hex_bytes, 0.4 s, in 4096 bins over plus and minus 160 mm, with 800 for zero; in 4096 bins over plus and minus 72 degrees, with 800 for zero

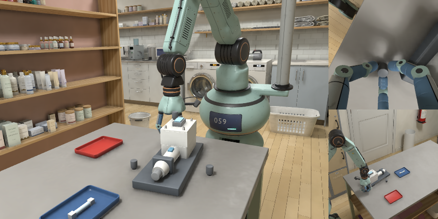R 20 323 843, -1 100 0, -39 0 -92, 22, tips 0 -20 146, 17 9 146, -16 9 145. Base. Camera 1145, -1 26 97, 100 3 0

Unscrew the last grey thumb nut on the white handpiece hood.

7FF800761800800800C8D8007E680B81B81580C7D181D80F800800800
